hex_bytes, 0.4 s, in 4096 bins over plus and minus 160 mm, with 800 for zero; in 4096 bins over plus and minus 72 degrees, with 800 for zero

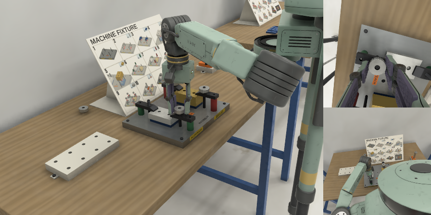R 27 489 958, 0 100 0, -92 0 38, 34. Base. Camera 581, -3 45 89, 100 6 0

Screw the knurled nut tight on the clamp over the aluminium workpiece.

8007FC803800801D2DBED800800800
